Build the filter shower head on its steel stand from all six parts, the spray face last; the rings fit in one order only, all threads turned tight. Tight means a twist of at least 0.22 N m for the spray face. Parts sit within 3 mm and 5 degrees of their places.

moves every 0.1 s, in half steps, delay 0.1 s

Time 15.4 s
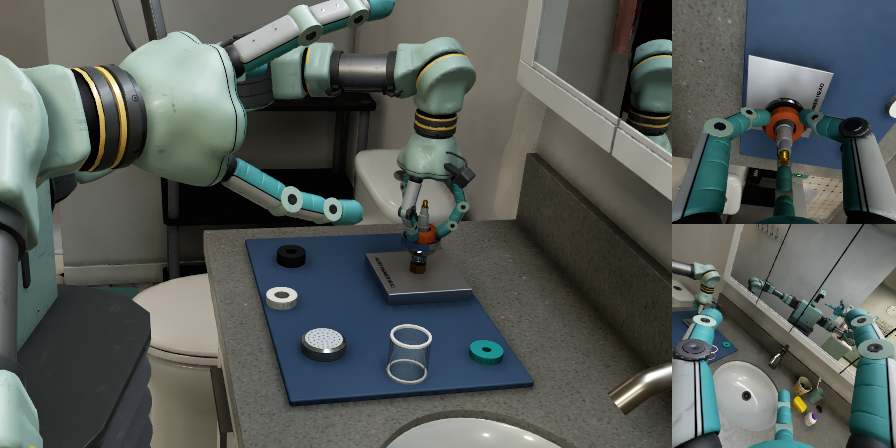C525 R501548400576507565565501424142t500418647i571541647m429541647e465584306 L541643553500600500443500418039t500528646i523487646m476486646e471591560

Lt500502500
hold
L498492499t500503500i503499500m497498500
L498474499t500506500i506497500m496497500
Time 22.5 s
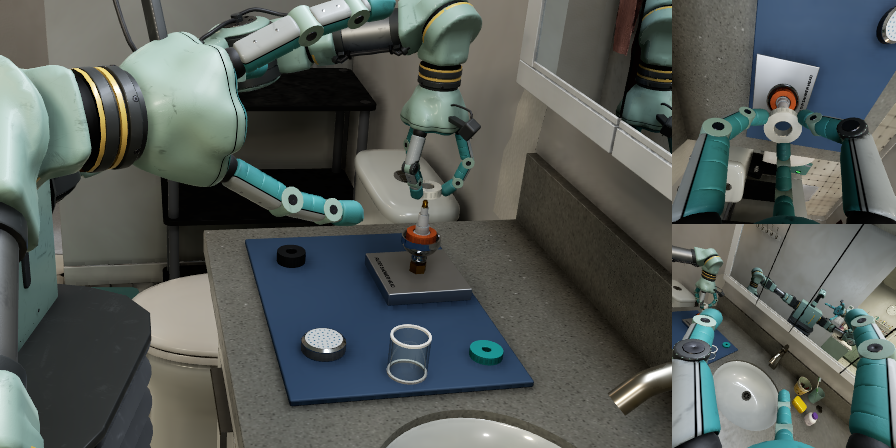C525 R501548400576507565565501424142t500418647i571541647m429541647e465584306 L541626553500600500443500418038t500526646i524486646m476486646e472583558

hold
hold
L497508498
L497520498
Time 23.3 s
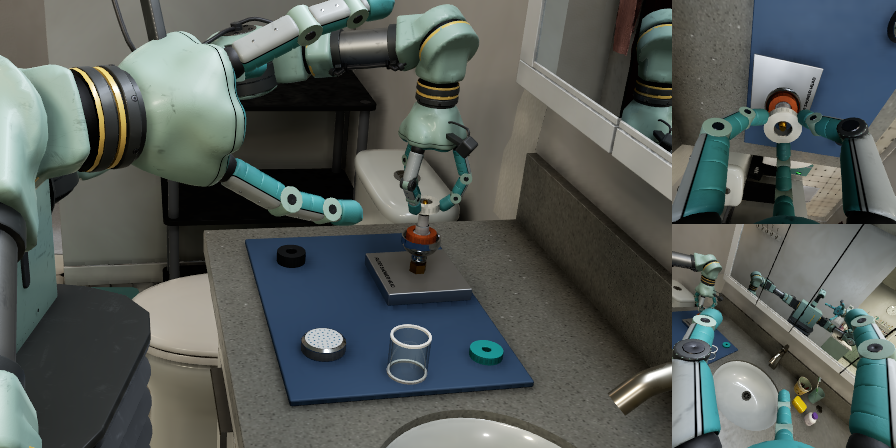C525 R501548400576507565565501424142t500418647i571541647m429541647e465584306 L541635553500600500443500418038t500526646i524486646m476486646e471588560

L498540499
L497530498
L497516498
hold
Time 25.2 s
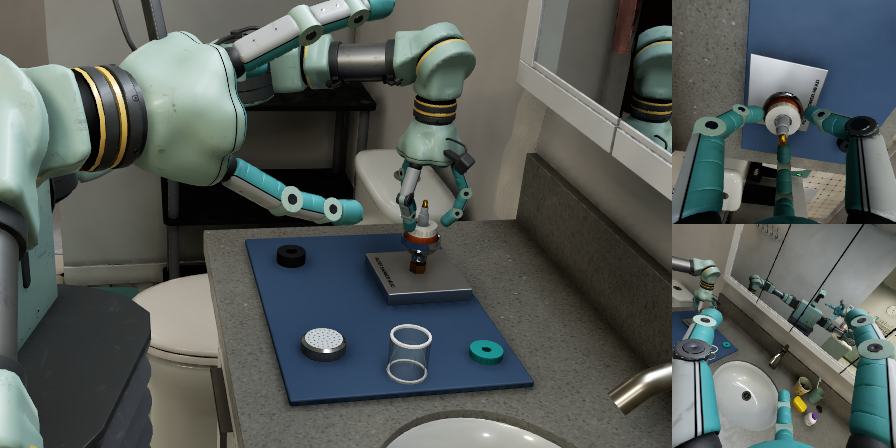C525 R501548400576507565565501424142t500418647i571541647m429541647e465584306 L540635553500600500443500418055t500536647i531482647m469482646e471588560

L438420511
L411452518
L392496523
L388530525
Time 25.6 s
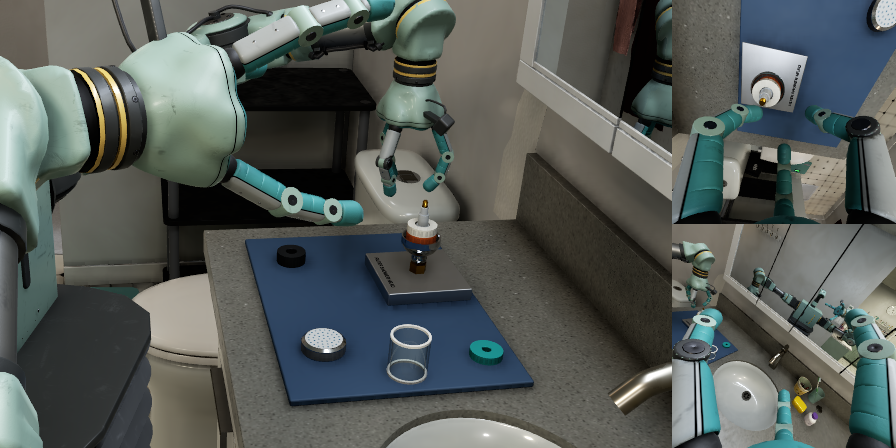C525 R501548400576507565565501424142t500418647i571541647m429541647e465584306 L528625556501600500443500418056t500536647i531482647m469482646e460585566

L392554523
L397568521
L403574520
L406576519
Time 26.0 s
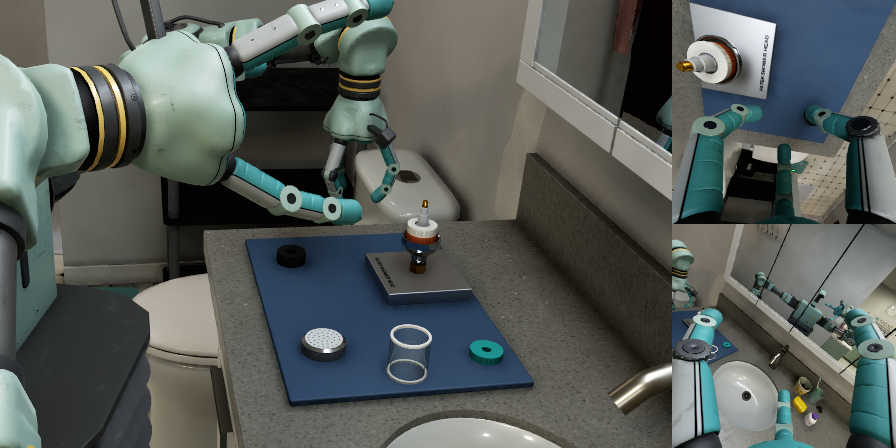C525 R501548400576507565565501424142t500418647i571541647m429541647e465584306 L510637560501600500443500418056t500536647i531482647m469482646e442593574

L409576517
L415574515
L433560512
L451544509
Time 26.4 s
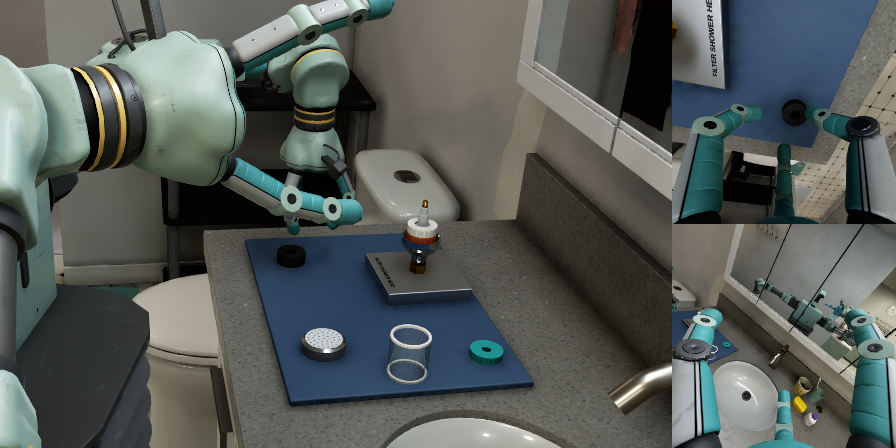C525 R501547400576507565565501424142t500418647i571541647m429541647e465584306 L496650563500600500443500418056t500536647i531482647m469482646e427598577

L473524503
hold
hold
L498496499
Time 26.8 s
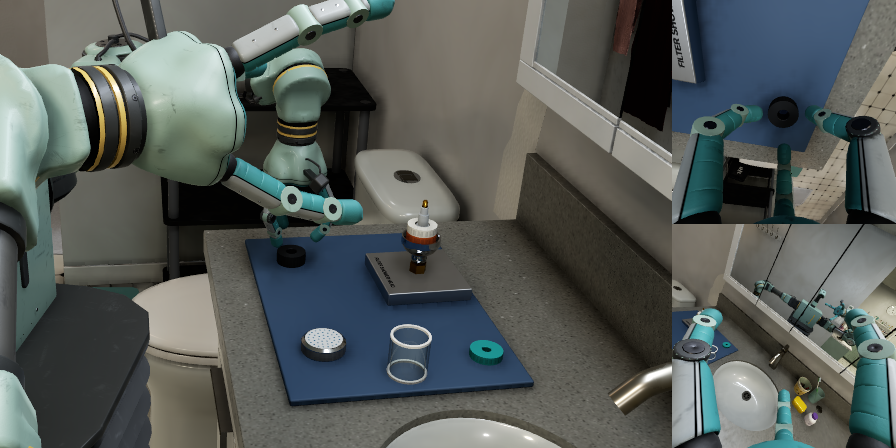C525 R501548400576507565565501424142t500418647i571541647m429541647e465584306 L493653564500600500443500418056t500536647i531482647m469482646e423599577

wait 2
L497512501t500497499i497502499m503501499
L496528502t500494498i492505498m507504498
L496542502t500498500i498502500m502501500
L497544501t500501501i501499501m499499501
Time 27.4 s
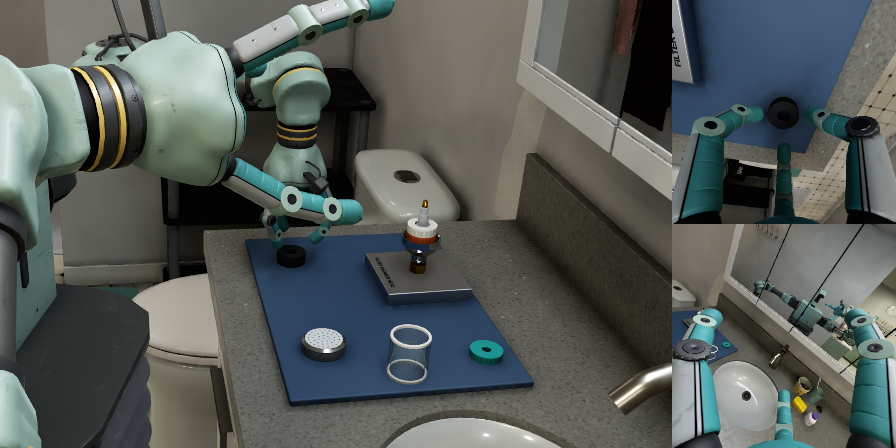C525 R501548400576507565565501424142t500418647i571541647m429541647e465584306 L492656564500600500443500418047t500532645i527484646m472484645e423599577

L498534499t500503501
L498522499m498499501
hold
Li501500500
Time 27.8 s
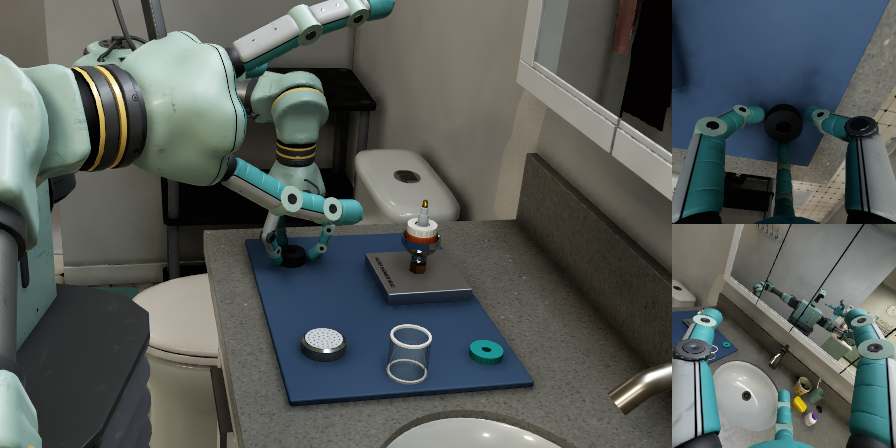C525 R501548400576507565565501424142t500418647i571541647m429541647e465584306 L493662564500600500443500418052t500535646i529483647m470483647e423600577

hold
Lt500496500i496503500m504502500
L497498498t500495500i495503500m505503500
hold
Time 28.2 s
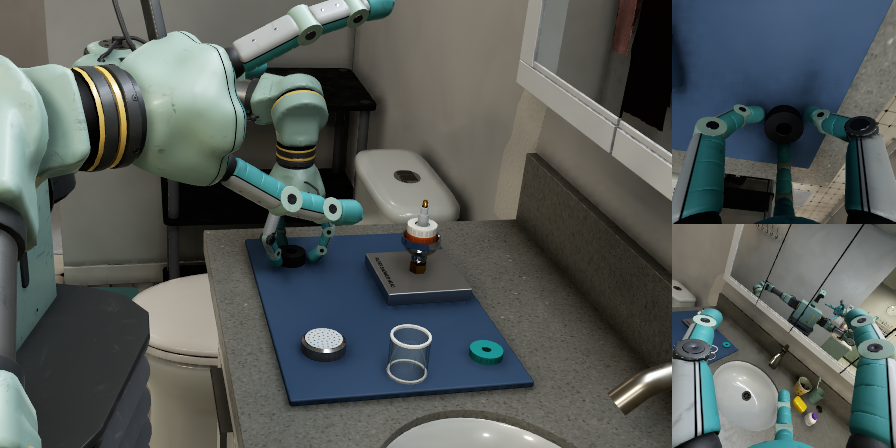C525 R501548400576507565565501424142t500418647i571541647m429541647e465584306 L492663564500600500443500418047t500532646i527484647m473484647e423600577

Lt500495500i495503500m505503500
Lt500495500i495503500m505503500
Li498501500
Lt500498499i496503498m504502498
Lt500492497i488507495m511506495
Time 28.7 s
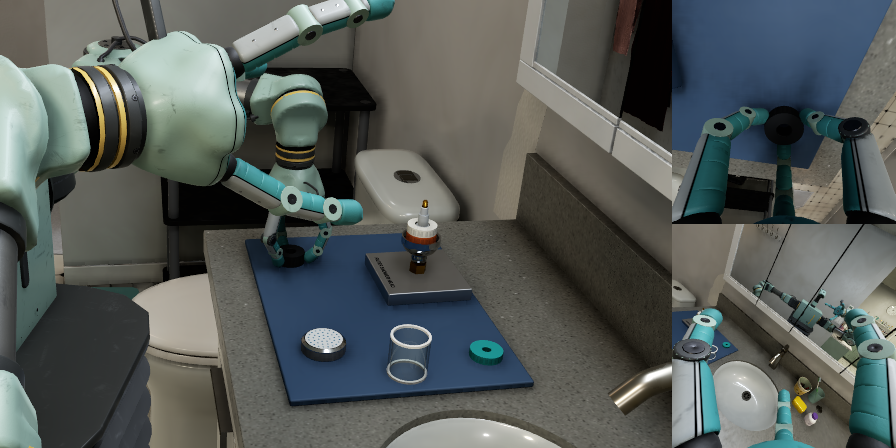C525 R501548400576507565565501424142t500418647i571541647m429541647e465584306 L492663564500600500443500418040t500528647i525486647m476486647e423600577

Lt500487494i481511491m517510491
Lt500489496i485508494m513508494
hold
hold
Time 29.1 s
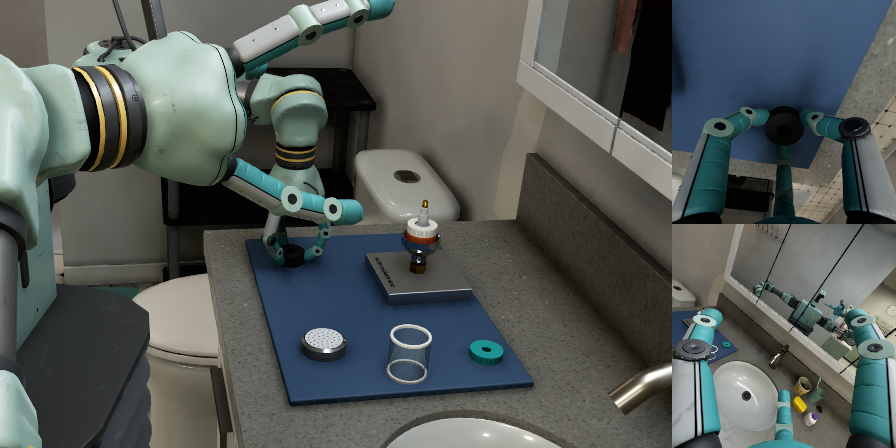C525 R501548400576507565565501424142t500418647i571541647m429541647e465584306 L492663564500600500443500418037t500527646i523487647m477487646e423600577

L501472498
L506448497
L528418491
L550406485
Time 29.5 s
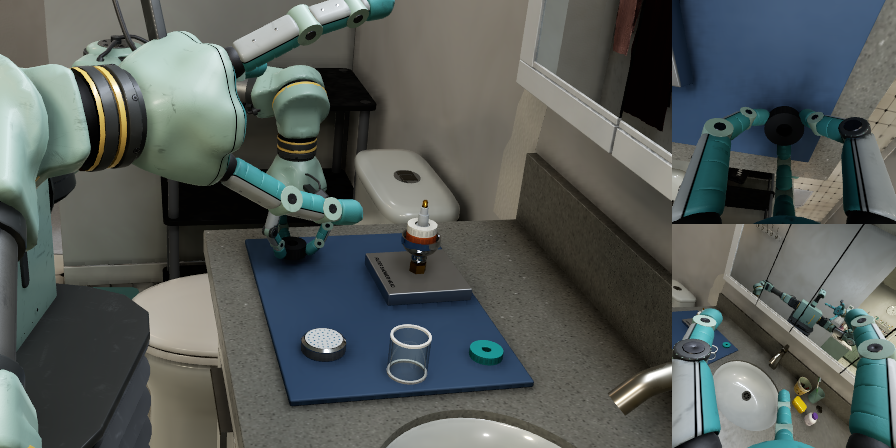C525 R501547400576507565565501424142t500418647i571541647m429541647e465584306 L494656564500600500443500418037t500527646i523487647m477487646e424599577

L574400480
L587404477
L596412475e609460471
L601420473
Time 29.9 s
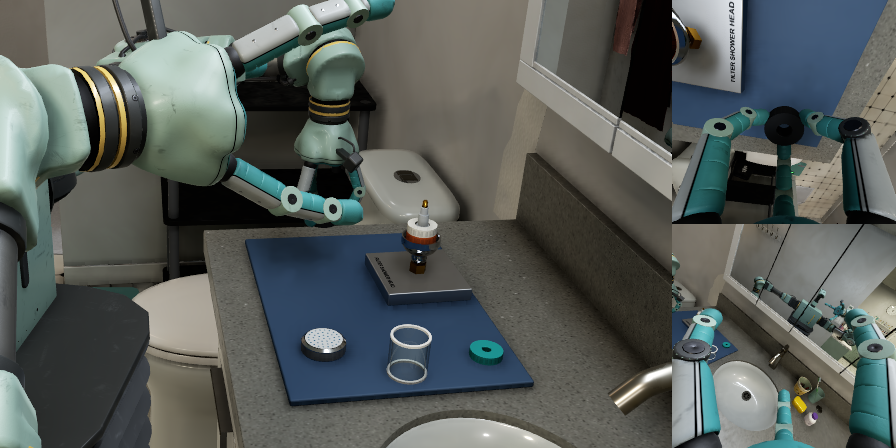C525 R501548400576507565565501424142t500418647i571541647m429541647e465584306 L508640561500600500443500418037t500527646i523487647m477487646e440595575

L606426473
L608432473
L611444472
L607456472
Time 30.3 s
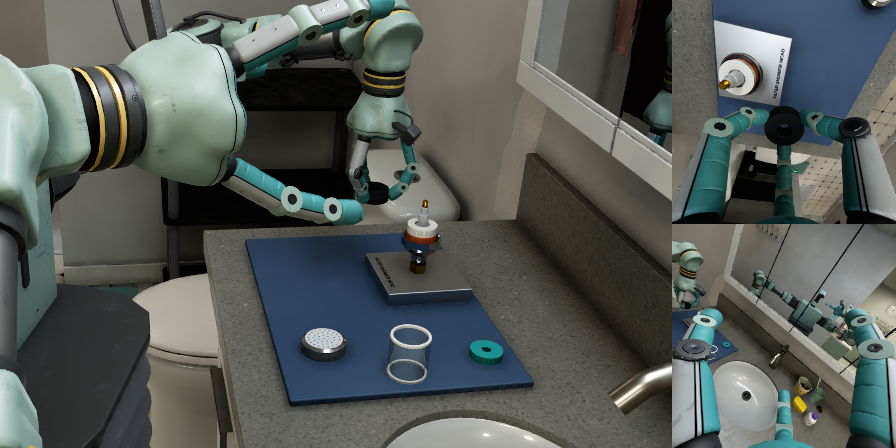C525 R501548400576507565565501424142t500418647i571541647m429541647e465584306 L527629557500600500443499418037t500527646i523487647m477487646e459586567

L590472476
L567486481t500488496i484510493m514508494
L537496489t500490496i486509494m512507495
hold
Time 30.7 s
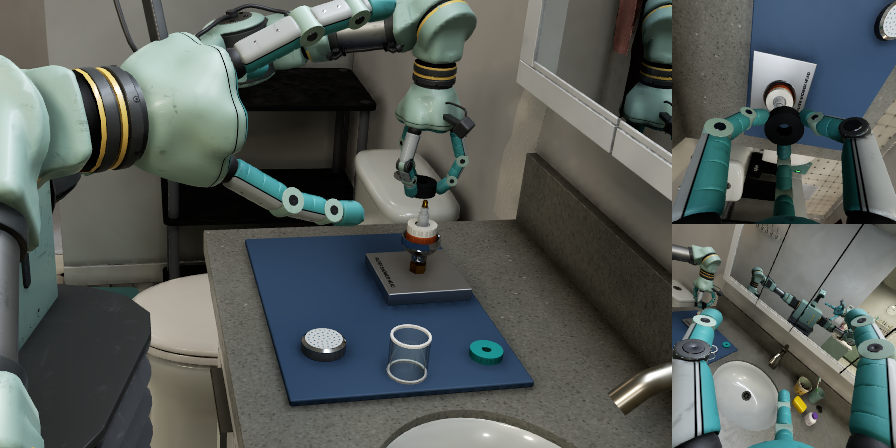C525 R501548400576507565565501424142t500418647i571541647m429541647e465584306 L541626553500600500443500418037t500528646i523487647m477487646e472582558

hold
hold
Lt500489496i485509493m513507494
Lt500487495i483510492m515509493
L498502499t500485494i481512490m518510492
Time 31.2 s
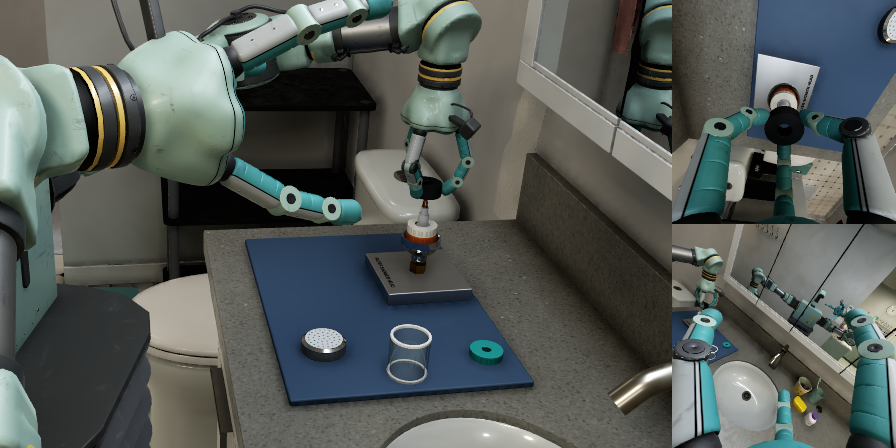C525 R501548400576507565565501424142t500418647i571541647m429541647e465584306 L541626553500600500443500418037t500528646i523487646m477487646e472582558

L498512499
L498524499
L498536499
L498540499
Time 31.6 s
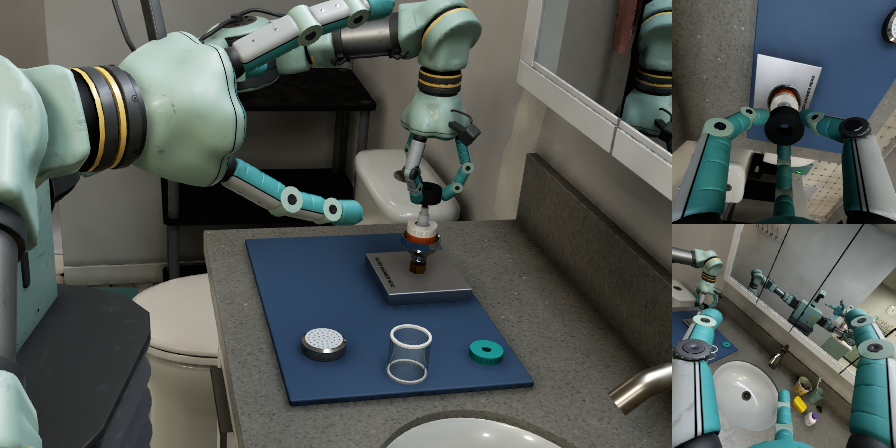C525 R501548400576507565565501424142t500418647i571541647m429541647e465584306 L541630553500600500443500418037t500527646i523487646m478487646e472584559

L497538501
L497530498
L497526498
L497520498
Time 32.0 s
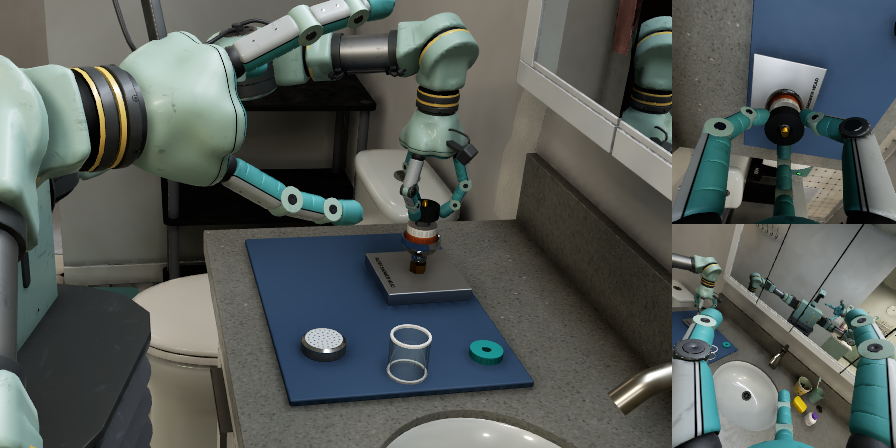C525 R501548400576507565565501424142t500418647i571541647m429541647e465584306 L541636554500600500443500418037t500527646i523487646m478487646e471588560

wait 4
Lt500492497i490506496m509505496
Lt500499500i499500500m501500500
Lt500502500i501499500m499499500
Lt500503500i502499500m498499500
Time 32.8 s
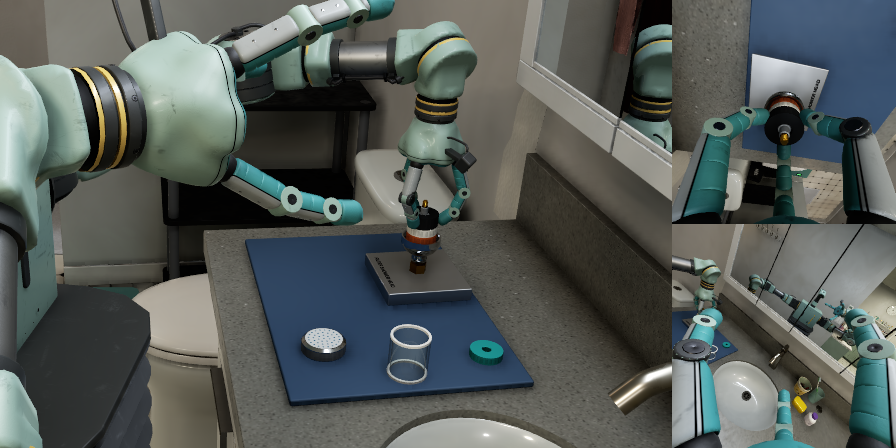C525 R501548400576507565565501424142t500418647i571541647m429541647e465584306 L541638554500600500443500418040t500529646i525486647m477486646e471589560

Lm498499500
hold
Li502499500m498499500
Lm498499500
L498486499t500505500i505496500m494497500
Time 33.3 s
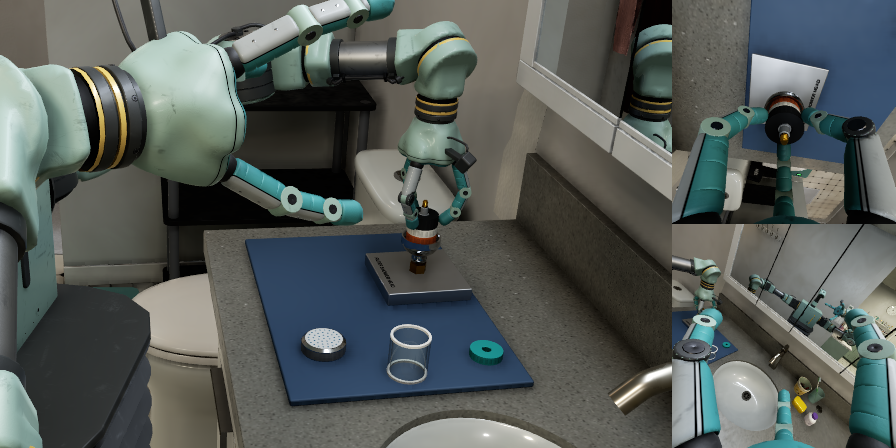C525 R501548400576507565565501424142t500418647i571541647m429541647e465584306 L541638554500600500443500418045t500531646i527485647m474485646e471589560

L498464499i505497500
L503440488
L510422467
L520434438
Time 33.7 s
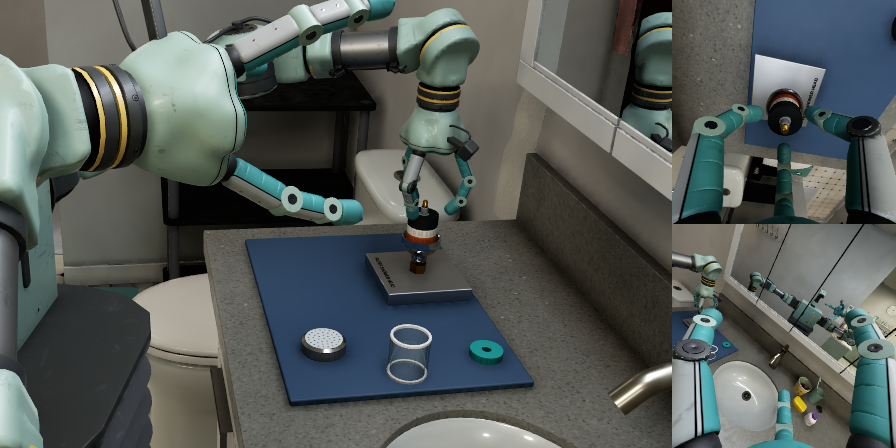C525 R501548400576507565565501424142t500418647i571541647m429541647e465584306 L542630552500600500443500418055t500536646i531482647m469482646e472584558

L530466413
L536506398
L538534395
L537552397
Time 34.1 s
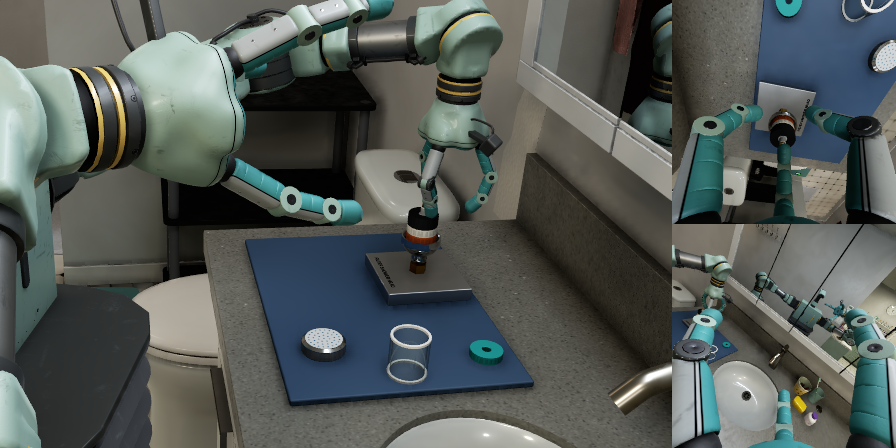C525 R501548400576507565565501424142t500418647i571541647m429541647e465584306 L548629536500600500443500418056t500536646i532482647m469482646e480583551

L535562400
L534568402
L534570406e556552443
L532572410
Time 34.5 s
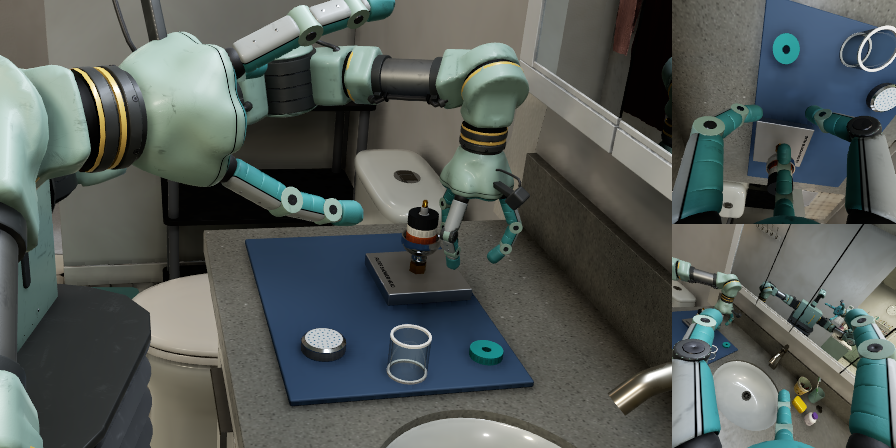C525 R501548400576507565565501424142t500418647i571541647m429541647e465584306 L555640520500600500443500418056t500536646i532482647m469482646e489589543

L530572416
L526564427
L519548444
L511530465
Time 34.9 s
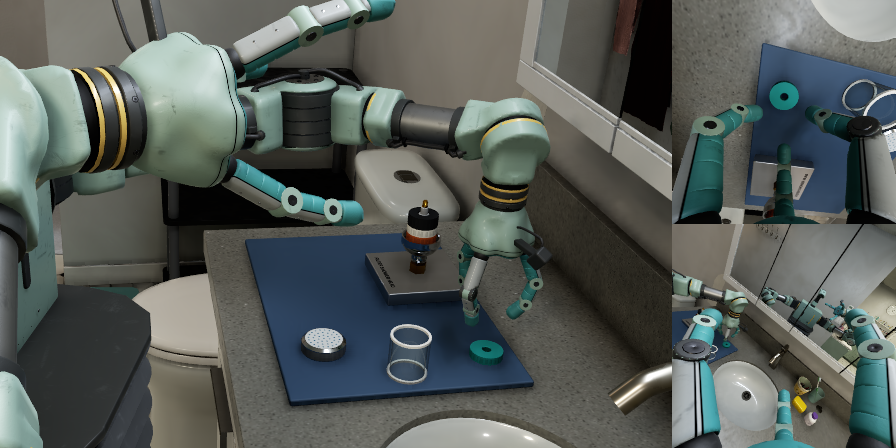C525 R501548400576507565565501424142t500418647i571541647m429541647e465584306 L560652507500600500443500418056t500536646i532482647m469482646e495597535

L503514483
hold
hold
hold
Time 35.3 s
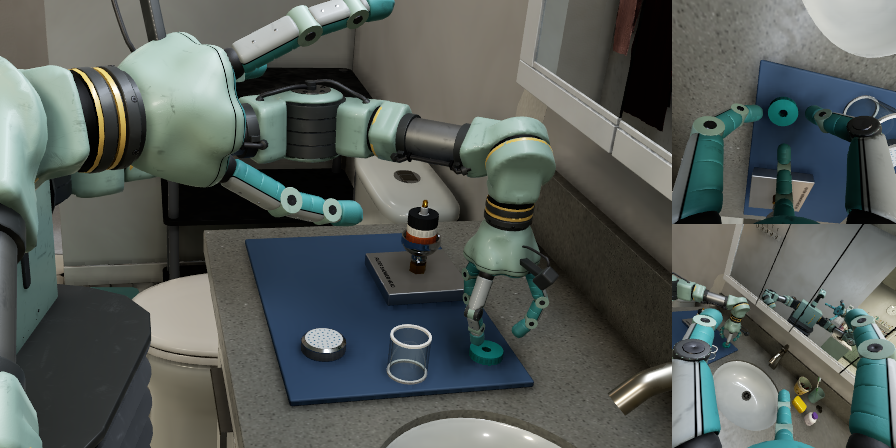C525 R501548400576507565565501424142t500418647i571541647m429541647e465584306 L561654504500600500443500418056t500536646i532482647m469482646e496598534

hold
L497514501t500499500i497501499m502501500
L499528502t500494499i491505498m508504498
L499542502t500498500i497502499m503502499
L499542502t500494499i492505498m508505498
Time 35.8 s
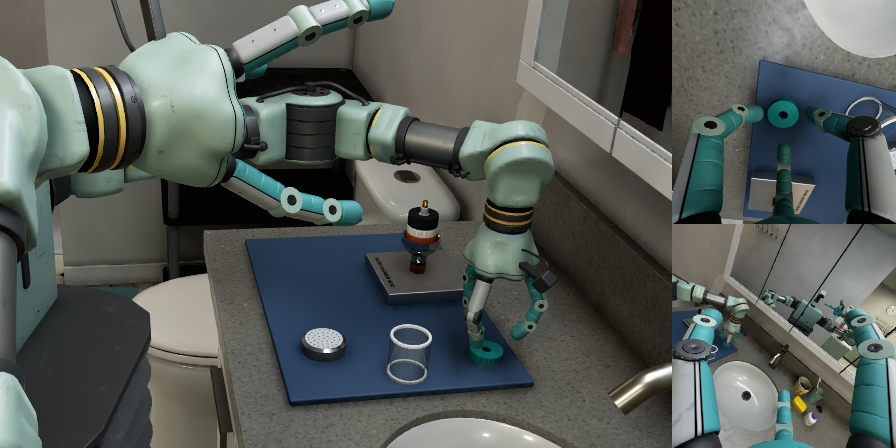C525 R501548400576507565565501424142t500418647i571541647m429541647e465584306 L561657505500600500443500418048t500533646i527484646m472484646e496601533

L497532501t500502501i504498501m496498501
L496522500
L496508500500500500500t500504501
L497502501i503498501
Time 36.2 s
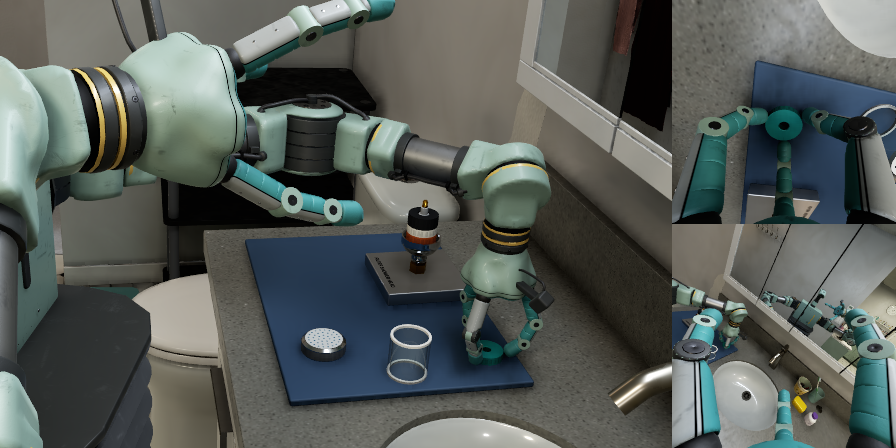C525 R501548400576507565565501424142t500418647i571541647m429541647e465584306 L561663505500600500443500418050t500533646i528484646m471484646e496604533

hold
L498498499t500495500i496502500m504502500
Lt500495500
Lt500495500
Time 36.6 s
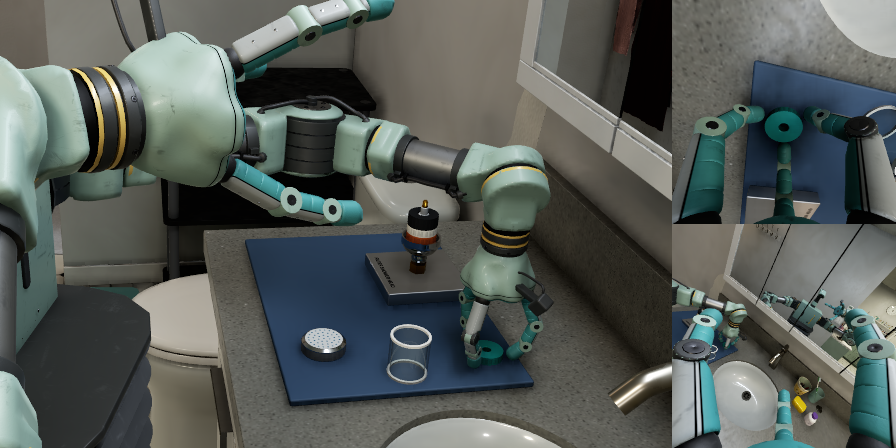C525 R501548400576507565565501424142t500418647i571541647m429541647e465584306 L561663505500600500443500418047t500531647i528484647m472484646e496604533

Lt500495500i496502500m504502500
L497498501t500495500i496502500
Lt500495500i496502500m504502500
Lt500497499i496502499m503502499
Lt500492497i489507496m510507496
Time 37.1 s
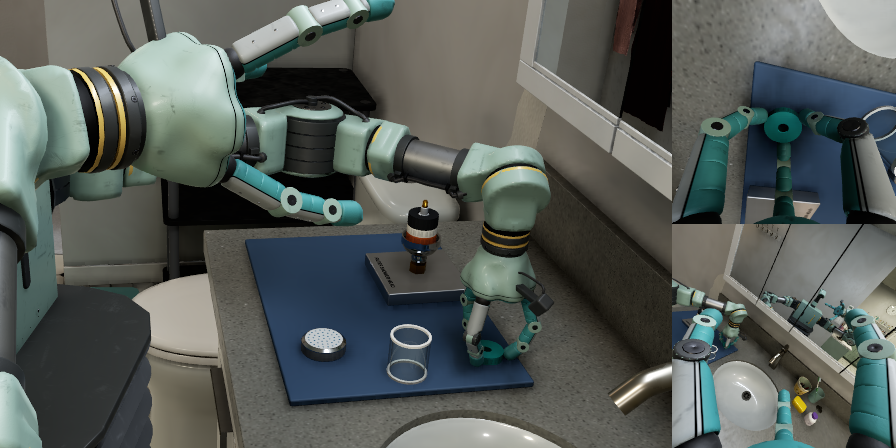C525 R501548400576507565565501424142t500418647i571541647m429541647e465584306 L561663505500600500443500418041t500527647i526485647m475485647e496604533

Lt500487494i482511491m517511492
Lt500485493i480511490m519512491
Lm519511491
Li482510492
